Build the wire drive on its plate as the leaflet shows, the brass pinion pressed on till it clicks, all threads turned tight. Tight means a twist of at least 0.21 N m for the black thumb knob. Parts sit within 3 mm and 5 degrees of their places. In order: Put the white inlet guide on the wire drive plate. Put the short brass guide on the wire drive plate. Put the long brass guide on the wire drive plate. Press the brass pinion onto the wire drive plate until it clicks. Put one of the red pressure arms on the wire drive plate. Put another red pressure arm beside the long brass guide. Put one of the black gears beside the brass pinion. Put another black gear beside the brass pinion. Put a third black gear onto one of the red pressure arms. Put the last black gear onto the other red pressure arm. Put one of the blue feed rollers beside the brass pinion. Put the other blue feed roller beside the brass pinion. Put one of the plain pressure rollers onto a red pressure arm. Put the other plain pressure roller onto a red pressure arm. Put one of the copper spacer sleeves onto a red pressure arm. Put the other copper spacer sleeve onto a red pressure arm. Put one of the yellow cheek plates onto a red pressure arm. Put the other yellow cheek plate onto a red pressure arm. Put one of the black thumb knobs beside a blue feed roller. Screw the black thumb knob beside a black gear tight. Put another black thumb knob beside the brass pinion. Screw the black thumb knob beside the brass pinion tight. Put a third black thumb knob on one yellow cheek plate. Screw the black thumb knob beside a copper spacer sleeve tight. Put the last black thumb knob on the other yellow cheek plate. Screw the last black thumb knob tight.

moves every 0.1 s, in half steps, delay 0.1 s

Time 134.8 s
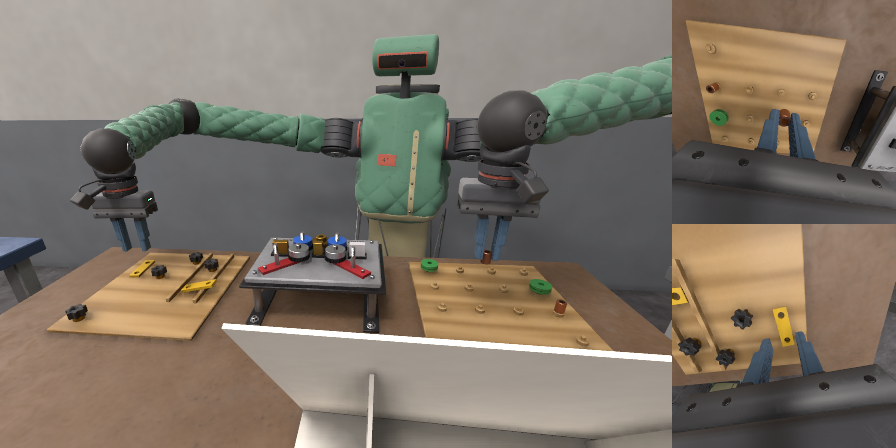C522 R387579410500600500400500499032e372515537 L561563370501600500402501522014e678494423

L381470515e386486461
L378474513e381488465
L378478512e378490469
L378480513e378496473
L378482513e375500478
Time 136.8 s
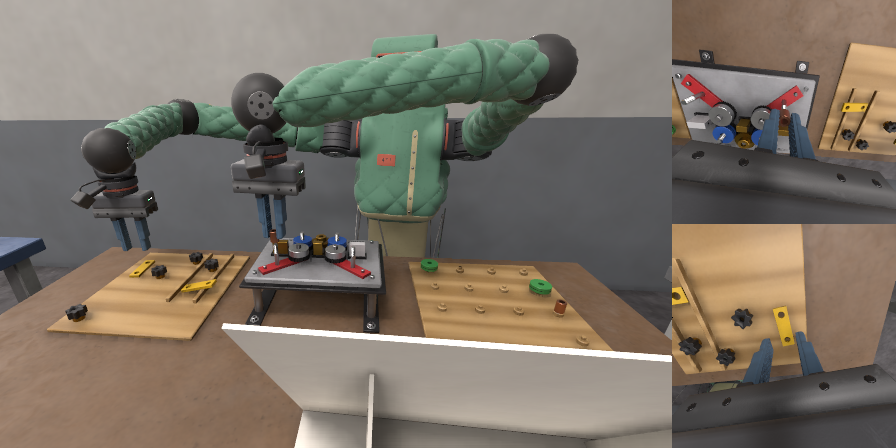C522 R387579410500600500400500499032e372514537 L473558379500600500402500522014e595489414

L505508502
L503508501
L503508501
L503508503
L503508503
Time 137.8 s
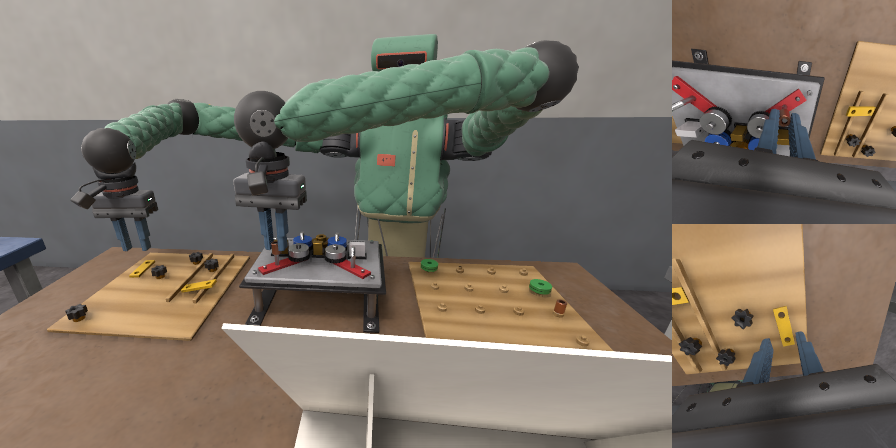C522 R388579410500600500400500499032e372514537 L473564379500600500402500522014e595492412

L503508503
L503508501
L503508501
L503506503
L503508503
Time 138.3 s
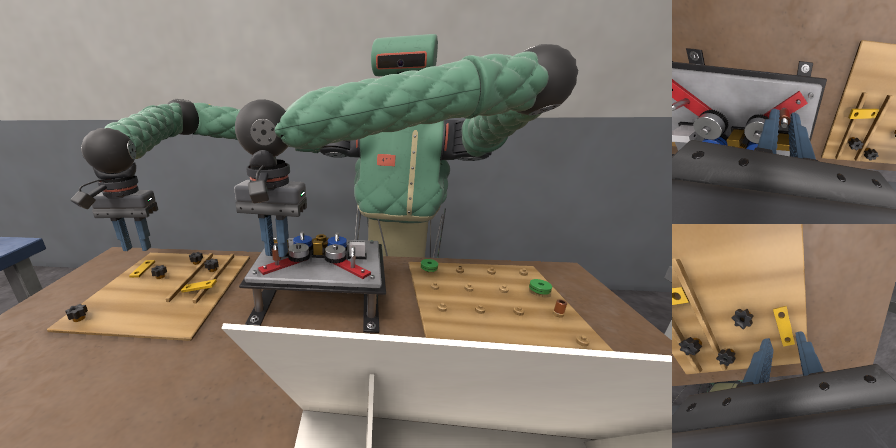C522 R388579410500600500400500499032e372514537 L473567379500600500402500522014e595493412

L503508501
L503508501
L503508503
hold
hold
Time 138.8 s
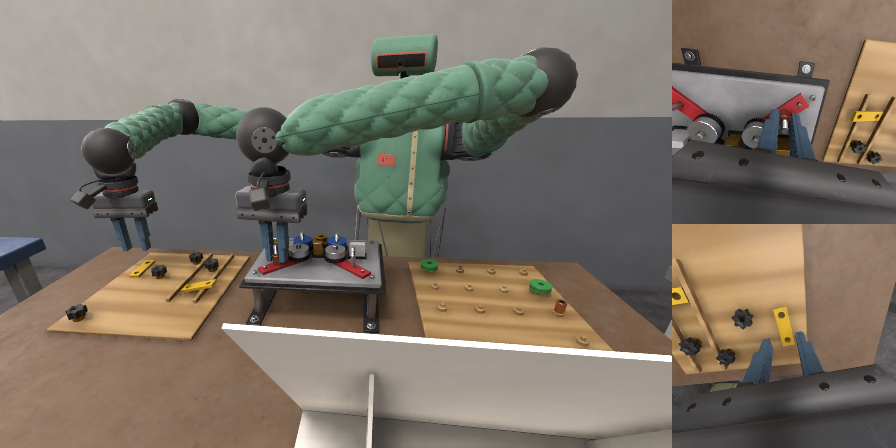C522 R388579410500600500400500499032e372514537 L473569379500600500402500522015e595495412

L503500501500500500510
L503500501500500500507
hold
hold
L503492503
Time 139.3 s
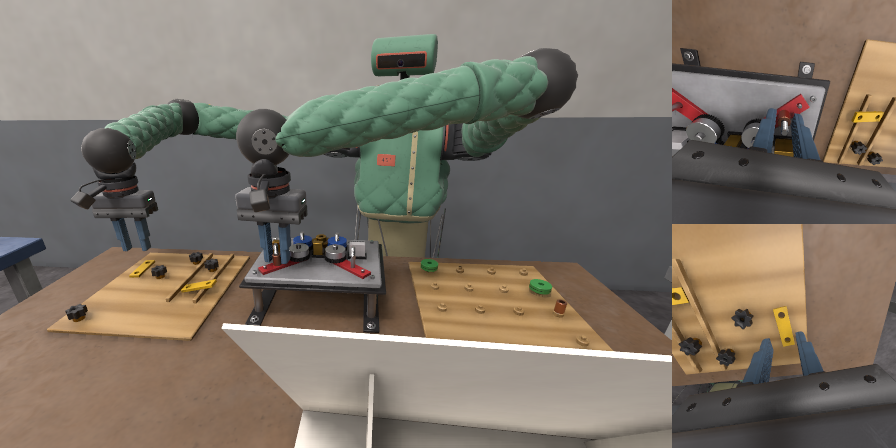C522 R388579410500600500400500499032e372514537 L473570379500600500402500522021e595495412

L503468503
L507444502498500501504
L525436499
L551446497
L581468494502498499500
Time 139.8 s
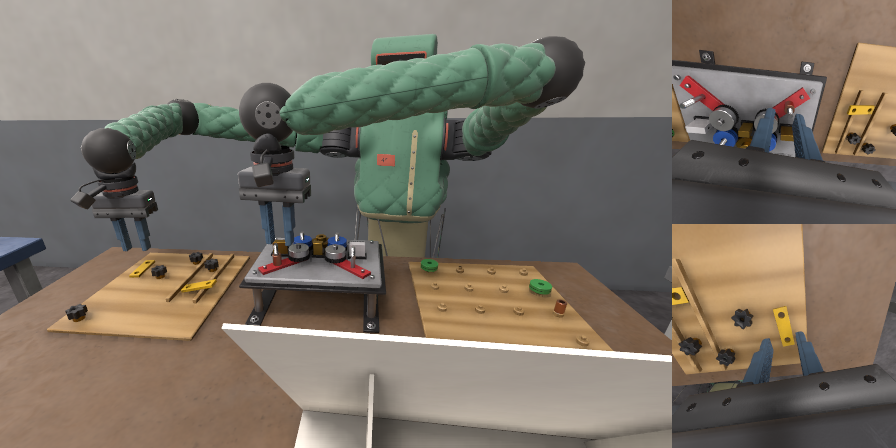C522 R388579410500600500400500499032e372514537 L478558379500600499402500522025e601489413

L607486492502496499500e577494493
L620496489501496502500
L625498490501496502500
L629500490
L626502491501496497500
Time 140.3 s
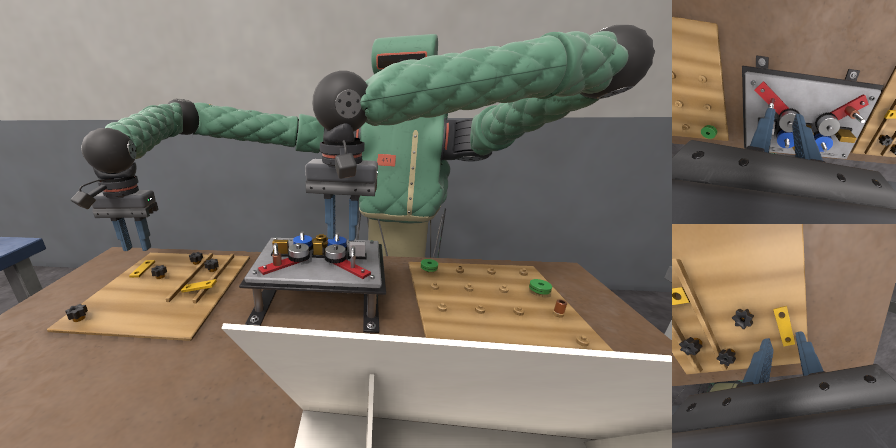C522 R388579410500600500400500499032e372514537 L509557376499600500402499519025e631487413

L627504491e596510509
L629506490500496500500e598510515
L629508490e599516517
L629510490502496499500e595522518
L629514490e592526522
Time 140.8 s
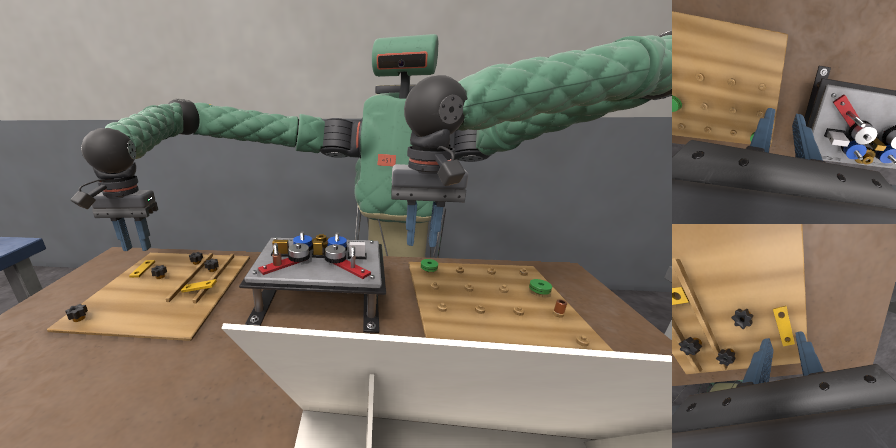C522 R388579410500600500400500499032e372515537 L544560372500600500401500515025e662488418

L627516491500496500500e589528525
L627518489500496500500e588530528
L627520489500496500500e585532531
L626526491e580534533
L619530492501496497500
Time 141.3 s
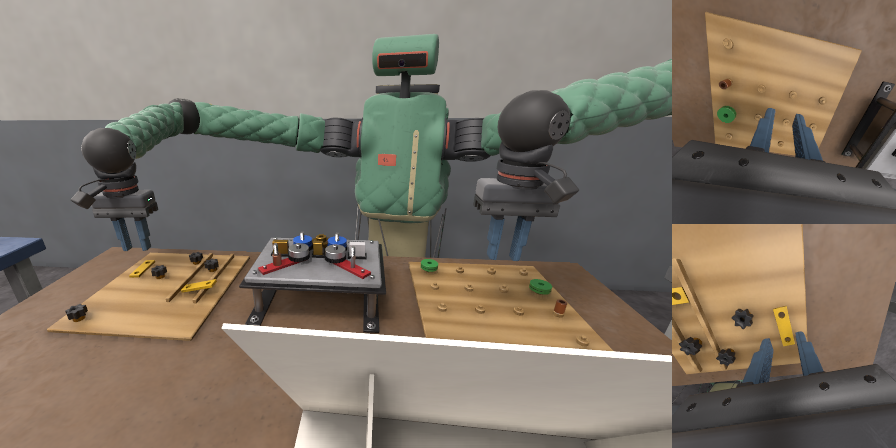C522 R388579410500600500400500499032e372515537 L577566369499600500401499512025e689495429

L615538491
L596542492500496500500
L571548496
L540544499e512522502
L519526499
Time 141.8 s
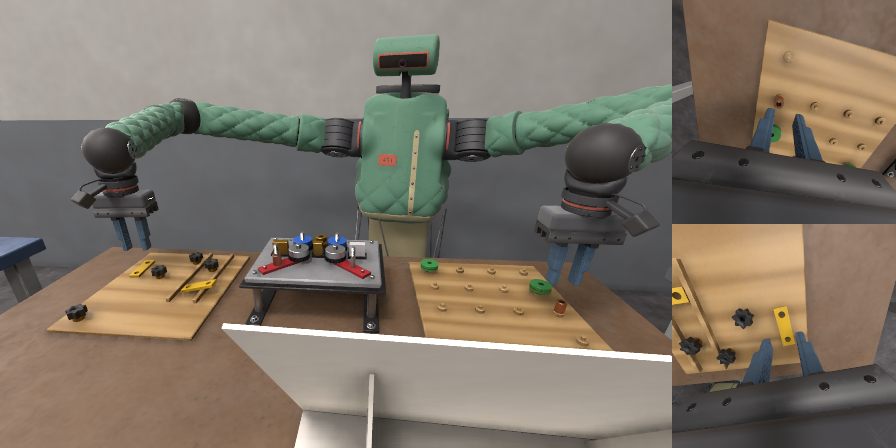C522 R388579410500600500400500499032e372515537 L599578367500600500400500509025e704504437

hold
L501498502
hold
L503502501
L503518501
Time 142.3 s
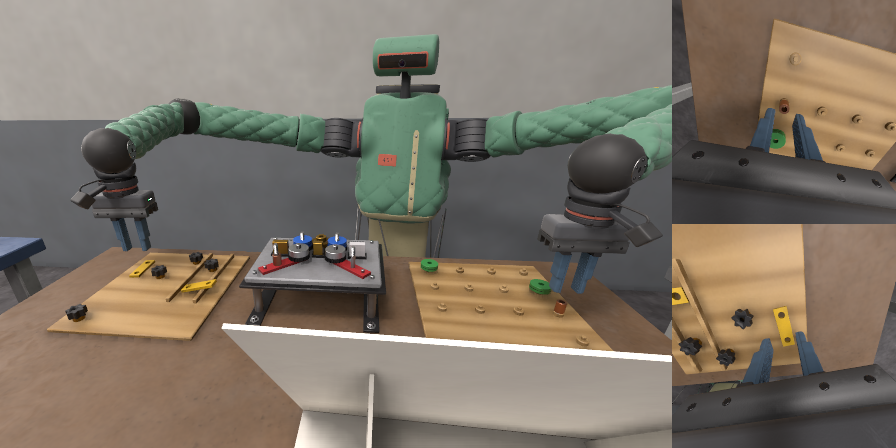C522 R388579410500600500400500499032e372515537 L600579367500600500400500509025e705505437

L501536502
L501540502
L503534501
L503518501
hold
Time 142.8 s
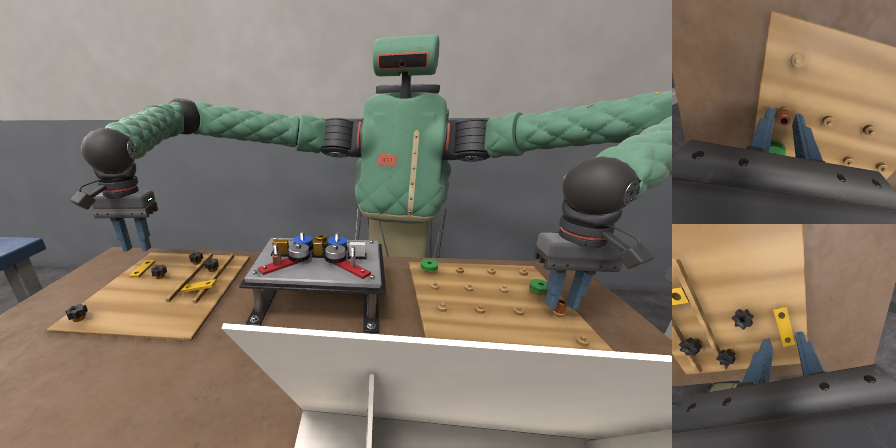C522 R388579410500600500400500499032e372515537 L600588367500600500400500509025e704508435

hold
L501496502500500500474
hold
L503498501
hold
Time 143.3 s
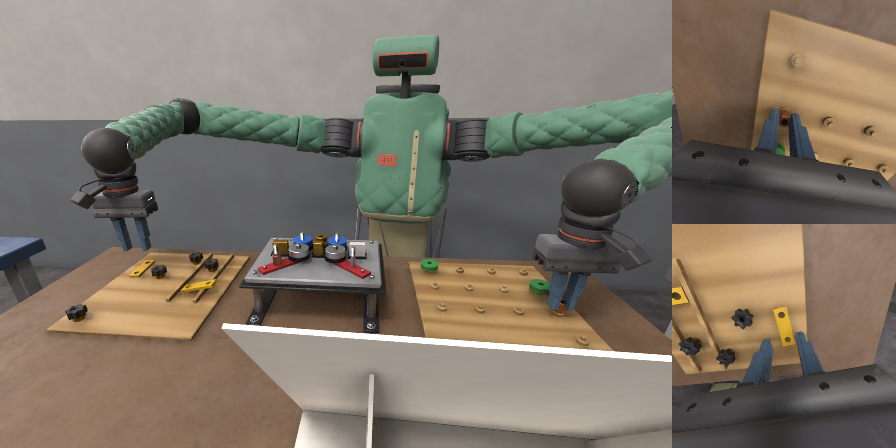C522 R388579410500600500400500499032e372515537 L600588367500600500400500509015e704508435

hold
hold
R502504495 L503472501
R502512488 L501444502e488476498
R503522490 L493424503
R501530497 L478416504
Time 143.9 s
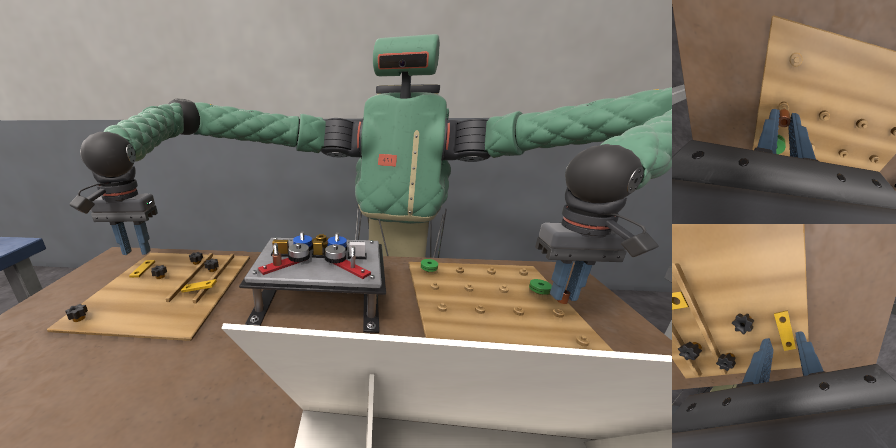C522 R388582408500600500400500499032e372515535 L599579367500600500400500509015e704504436

R501534502 L447420508
R501532502 L420432510
R501532502 L399444510e415460454
R503526501500500500468 L390454511e406462453
R503512503 L385462513e399468452
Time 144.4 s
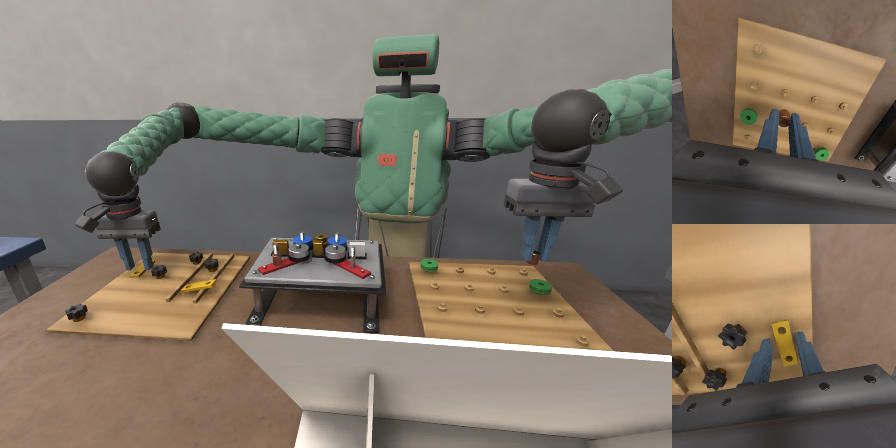C522 R388592408500600500400500499032e372518534 L576562369501600500400501509015e688493429

L387470512e397478452
L387474512e396484455
L383478514e389484458
L380482513e386486461
L380482513e383490464
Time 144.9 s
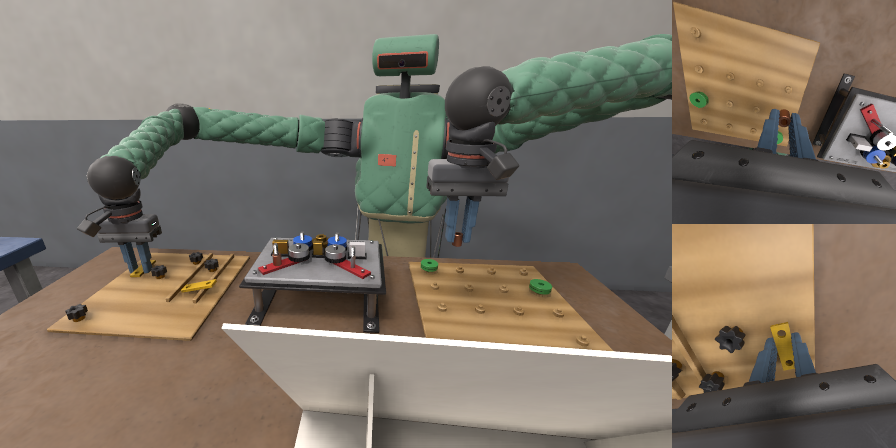C522 R388592409500600500400500499021e372519534 L545556372501600500400501509015e662486419

L381486515e382498467
L387492512e384502473
L390498511e384504477
L403500510
L428508509
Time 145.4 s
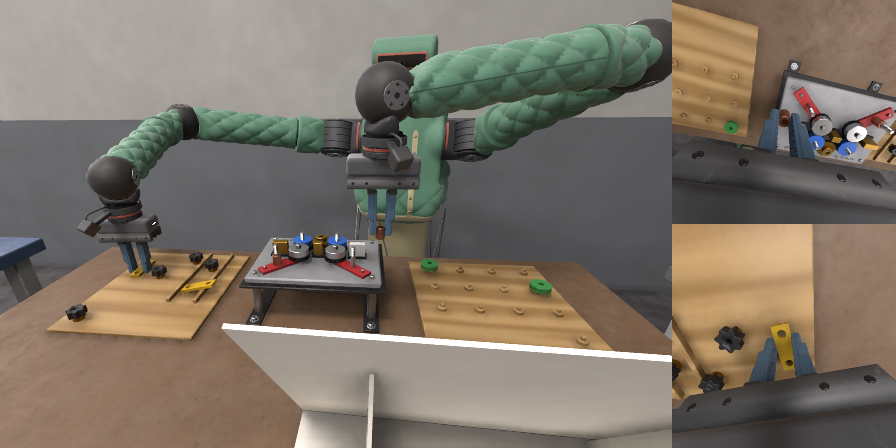C522 R388592409500600500400500499021e372519534 L516555375501600501400501509015e639484415

L457516506
L484512504
L499504503
hold
hold
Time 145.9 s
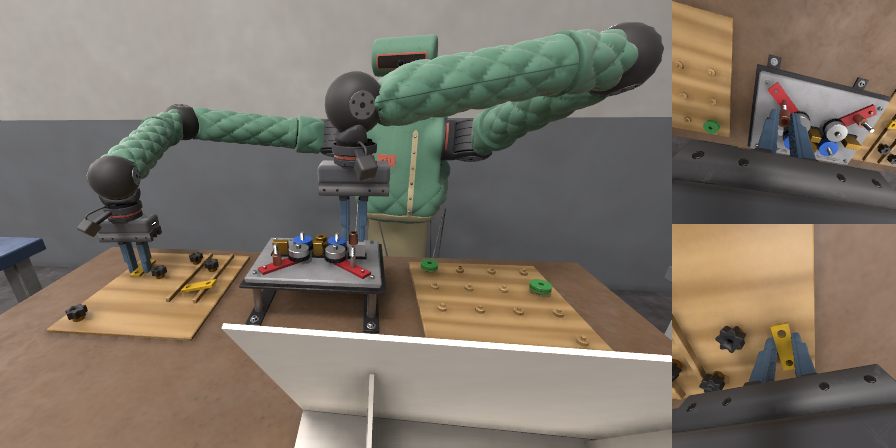C522 R388592409500600500400500499021e372519534 L508558376500600500400500509015e629486413

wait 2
R501496502 L503496501
R501496502
hold
R501496504
hold
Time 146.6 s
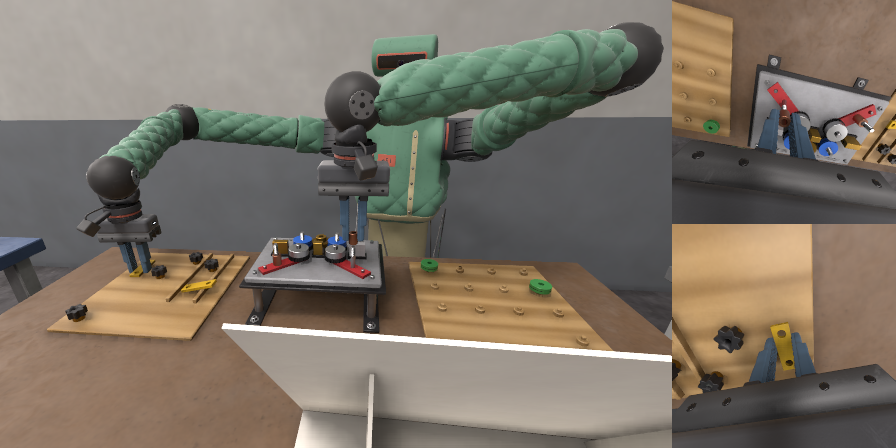C522 R387592409500600500400500499021e372519534 L508557376500600500400500509015e629486413

hold
L503500501
L503504501
L503508501
L503508501
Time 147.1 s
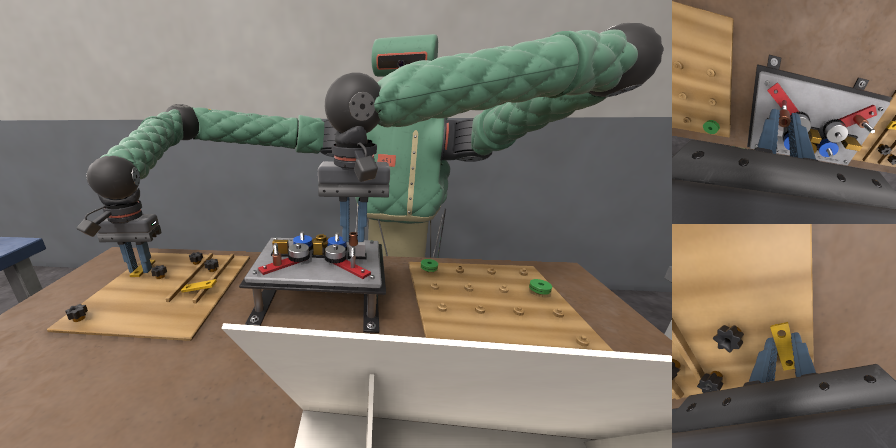C522 R387592409500600500400500499021e372519534 L508558376500600500400500509015e629486413

L503508501
L503508503
L503508503
L503506501498500501500
L501508502
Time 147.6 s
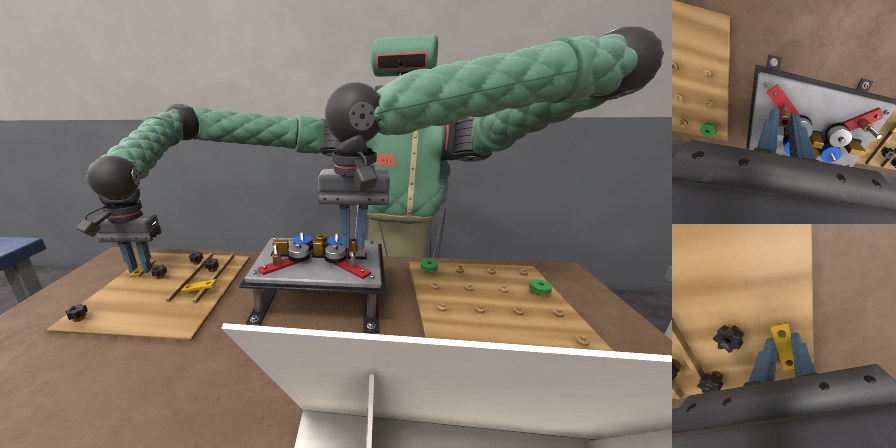C522 R387592409500600500400500499021e372519534 L508562376500600500400500509015e629488412

L501508502
L503508501
L503508501
L503510503
L503510501
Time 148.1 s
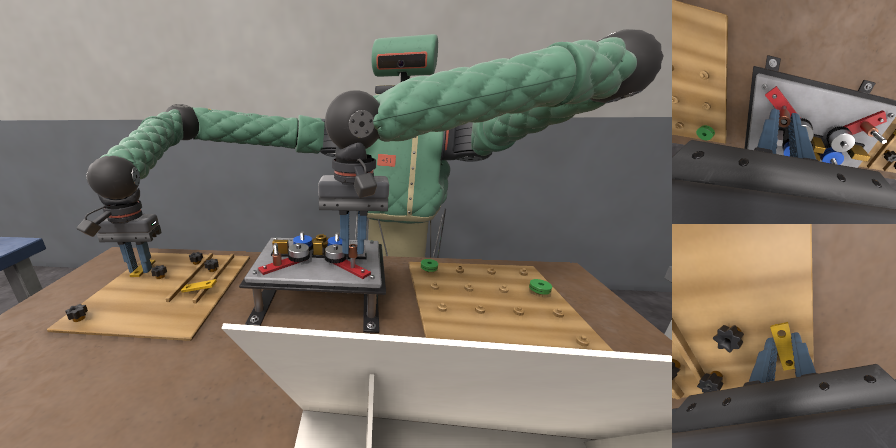C522 R387592409500600500400500499021e372519534 L508564376500600500400500509015e628489412

L503508501
L503508503
L503510503
L503508501
L503508501
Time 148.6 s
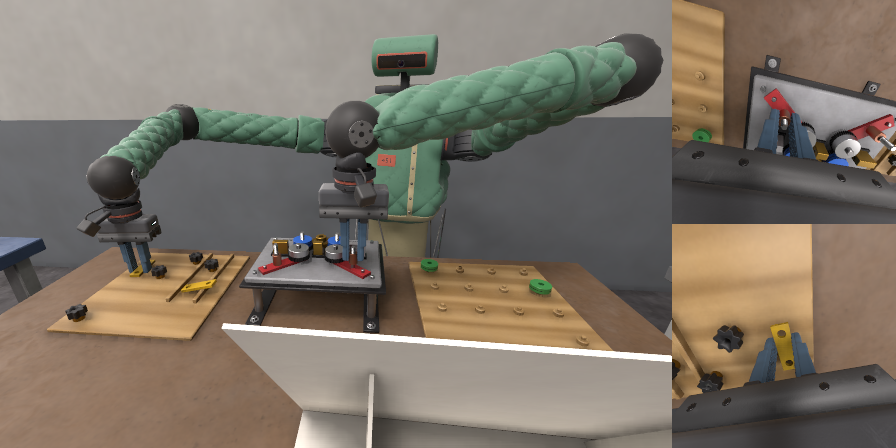C522 R387592409500600500400500499021e372519534 L508568376500600500400500509015e628490411

L503508501
L503504501
L503500501
hold
hold
L503498501
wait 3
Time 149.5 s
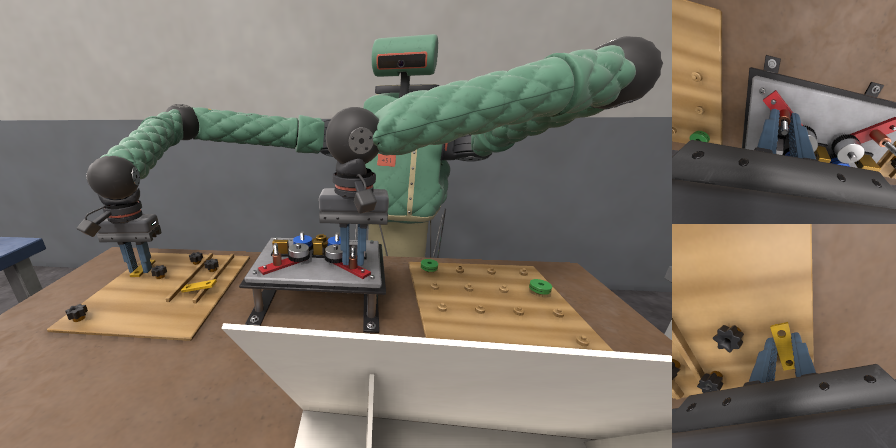C522 R387592409500600500400500499021e372519534 L508569376500600500400500509015e628491411

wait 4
L503498501500500500510
L503498501500500500507
hold
hold
R503490501 L503490503
R503466501 L503468503
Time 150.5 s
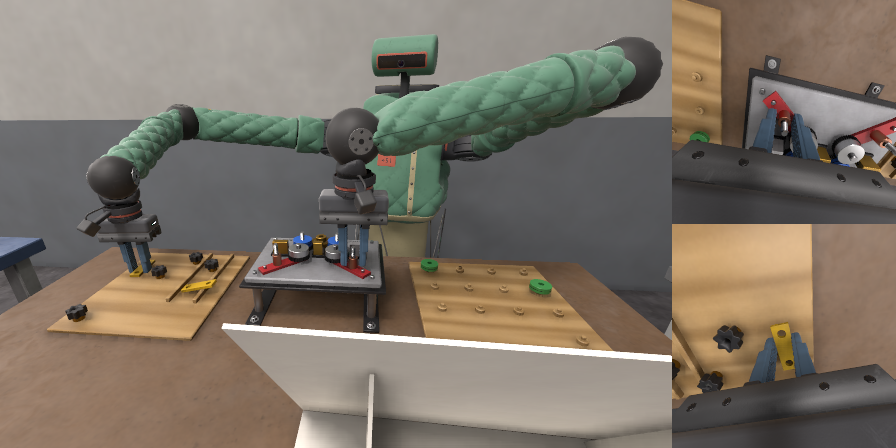C522 R387592409500600500400500499021e372519534 L508570375500600500400500509022e628491411

R504438500 L505444502500500500538
R511418500500496500500 L515426505
R523412498500492500500e511470479 L536424509
R554420490500488500500 L572434514
R583432480500484500500 L602452518
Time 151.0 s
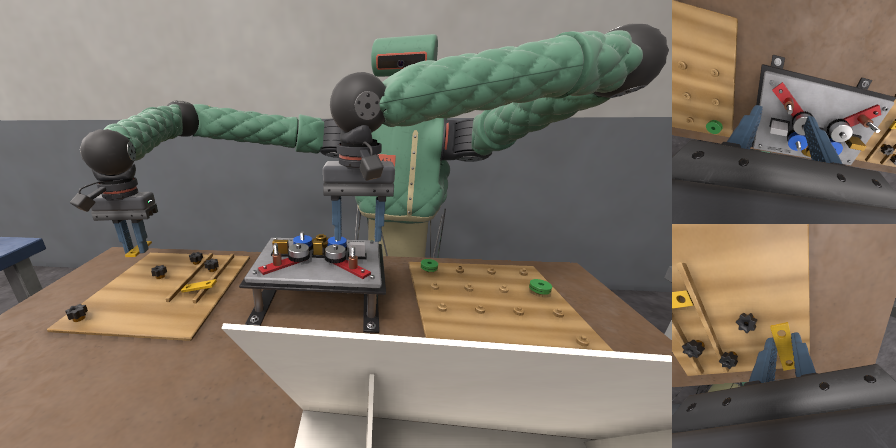C522 R390575408500600500400500495021e373513533 L513554377500600500400500509060e637484415

R606446474501480502500e523472439 L618466520e594492521
R614456472500478500500e527470433 L623474523e600496525
R618464473500478500500e530474430 L622480525e599504528
R620470472499480498500e533476427 L622486525e600512529
R620474472500480500500e536476423 L615490524e594516532
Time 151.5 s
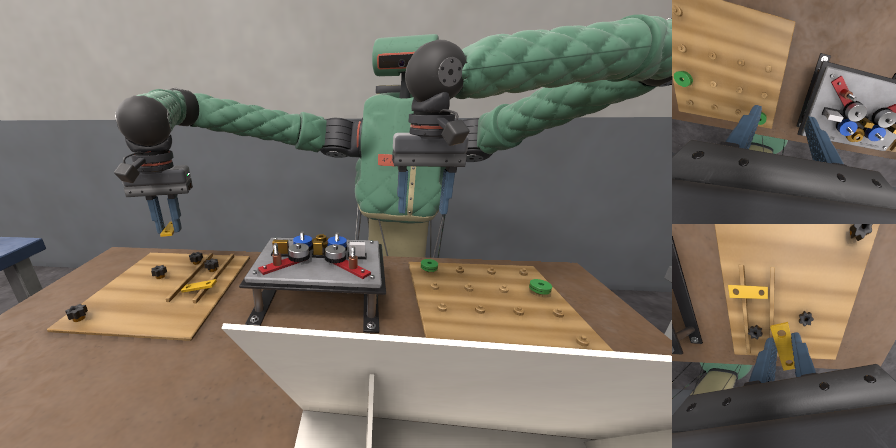C522 R420563401500600500403500476021e380504519 L544547382500600499400500509060e668482424

R619476470500478500500e541478419 L608498522e585522531
R624478470500478500500e545480418 L586506517e565522524
R620482472499480498500e548482419 L554510511
R622484471499480498500e552482415 L524506506
R622486471500478500500e558484413 L508502503
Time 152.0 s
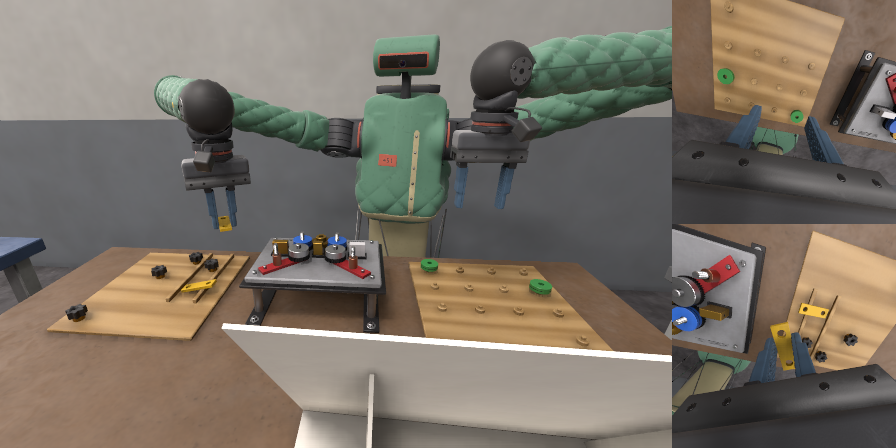C522 R452558392500600500409500458021e391498501 L566548386500600500400500509060e685485431

R620488472500478500500e562486413
R622488471499478498500e565490414
R625488472499480498500e570492415
R621494474500480500500e574494415
R615498474500480500500e574502419
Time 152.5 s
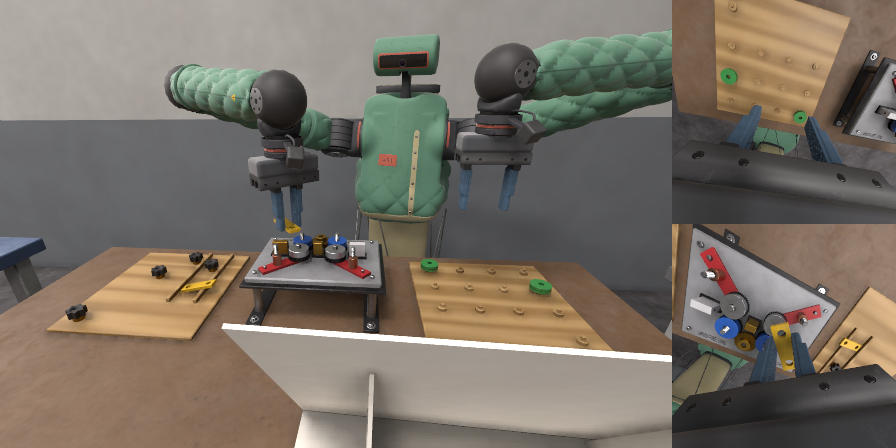C522 R485556384500600501419500441021e407493481 L567548386500600500400500509060e685485431

R600502476497482499500e567504431
R567512484497488499500
R542516492500492500500
R517510500
L497496503
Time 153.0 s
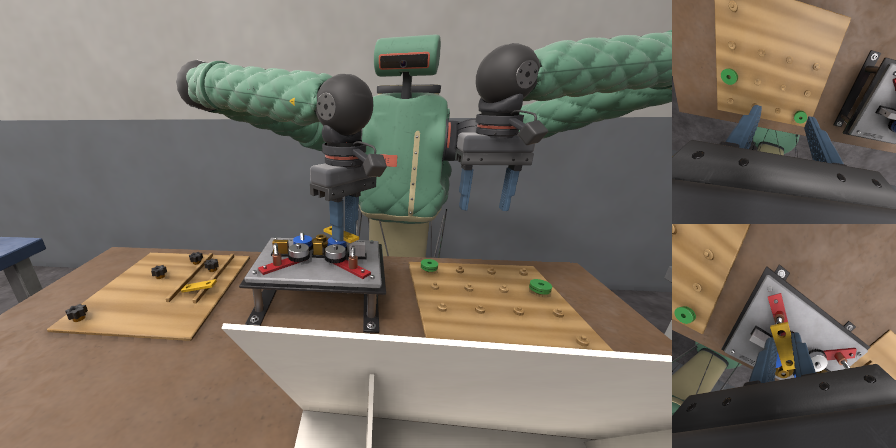C522 R504559379500600500427500431021e417493471 L567548386500600500400500509060e685485431

hold
hold
hold
hold
R496498501
R494498502 L495496504
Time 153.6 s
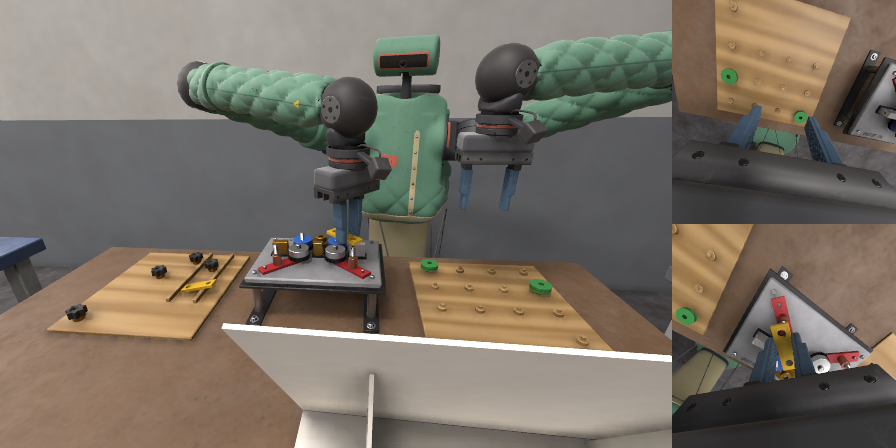C522 R505559379500600500427500431021e418493470 L567548386500600500400500509060e685485431

hold
hold
hold
hold
R501500502
R501504502
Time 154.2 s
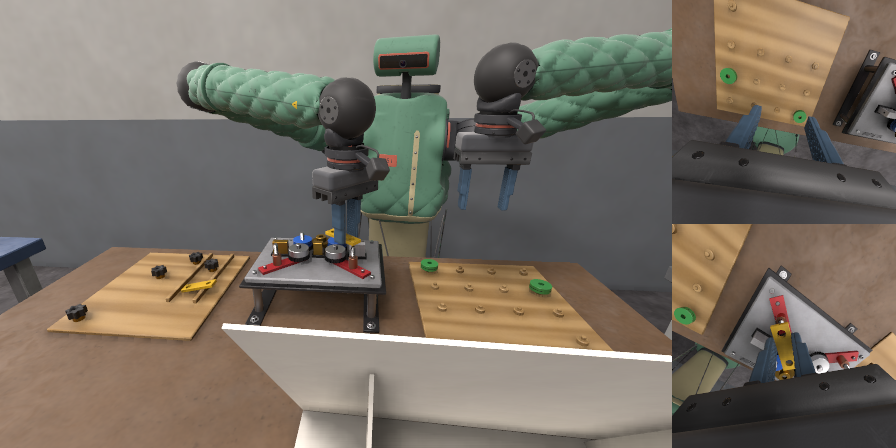C522 R505559379500600500427500431021e417493470 L566548386500600500400500509060e685485431

R501506502
R501508502
R499508503
R499508503 L499498503
R499508503
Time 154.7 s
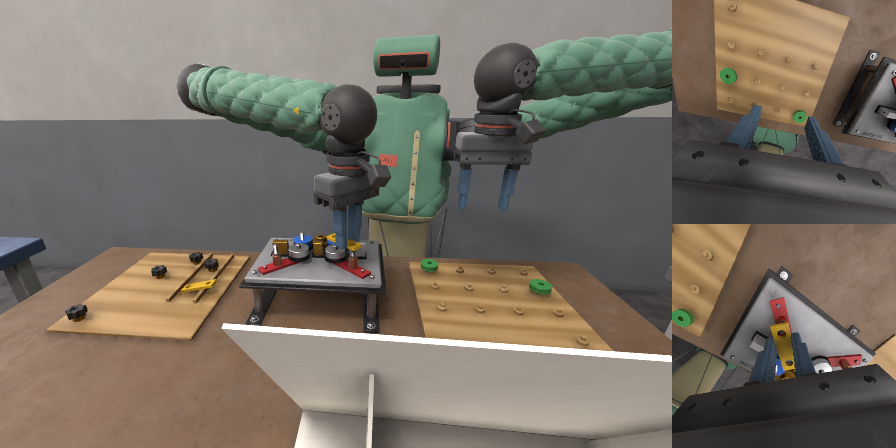C522 R505562378500600500427500431021e417495469 L566548386500600500400500509060e685485431

R499508503
R499508503
R499508503
R499508503e508508488 L499496503
R499508503
